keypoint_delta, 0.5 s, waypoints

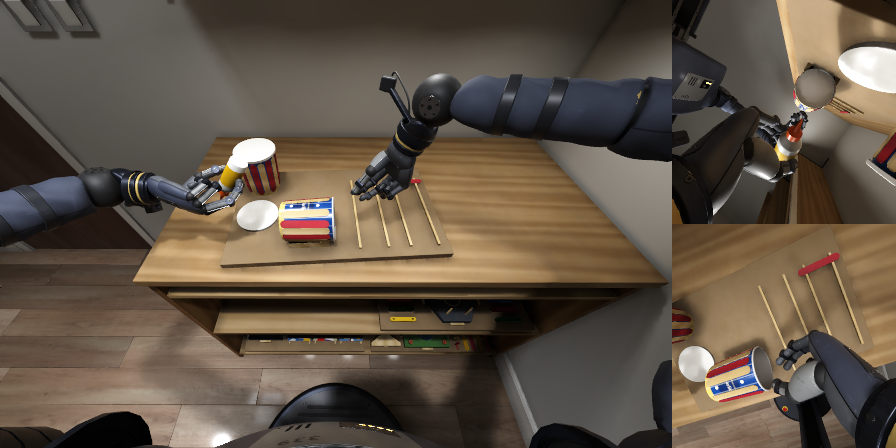R 52 365 398, -73 63 -27, 45 74 50, 21, tips 15 29 124, 24 65 126, 6 64 125, -10 40 66, -22 39 59. L -215 329 399, 77 -15 62, -63 -38 68, 29, tips 15 -23 125, 24 -66 125, 6 -68 126, -10 -43 55, -22 -42 50. Base. Head 1 50. Camera 521, 0 77 64, 100 0 0

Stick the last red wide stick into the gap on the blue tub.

R500500500483472481517528519t500465500i494536500m499480462l500500500 L500500500509505490491494510t500490498i500504499m500506498r500500500l500500500 E499500
